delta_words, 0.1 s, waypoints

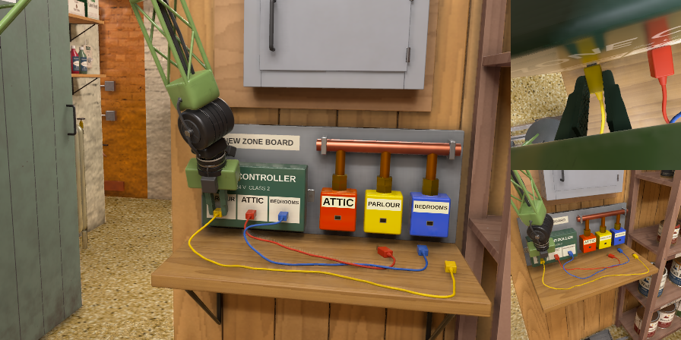R -80 308 1177, 8 91 41, 98 0 -19, 19. Base. Camera 365, 0 17 99, 100 -1 0

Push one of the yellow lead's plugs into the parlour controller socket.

R right 3 down 1 away 13 tipaway 0 close 19 B500500499
